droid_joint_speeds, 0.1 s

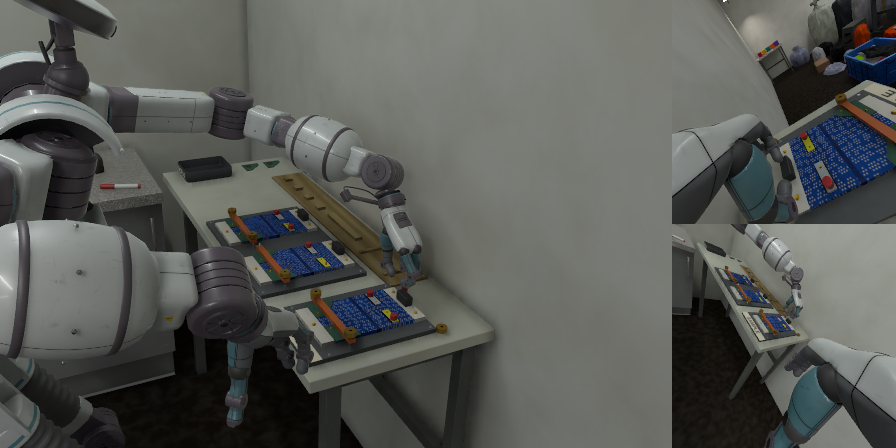R joints 97 132 -86 134 120 -46 -47, 297 -532 195, 0 0 -100, 83 56 0, 119, tips 21 -14 152, 30 130 154, 6 130 155. L joints 104 21 -93 79 105 -48 -38, 760 -128 52, 0 -4 -100, -7 100 -4, 18, tips 24 -31 133, 25 -85 135, 9 -54 92. Torso joints 464. Base. Camera 41 -1286 824, 39 82 -42, 91 -42 2

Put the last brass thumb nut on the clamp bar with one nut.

[-0.01, -0.01, -0.03, -0.01, -0.01, 0.01, -0.01, 0.00, 0.000, 0.000, 0.000, 0.000, 0.000, 0.000, 0.000, 0.000, 0.000, -0.06, -0.47, 0.08, -0.52, 0.01, -0.10, -0.13, 0.85, 0.000, 0.000, 0.000, 0.000, 0.000, 0.000, 0.000, 0.000, 0.000, 0.008, 0.000, 0.000, 0.00]
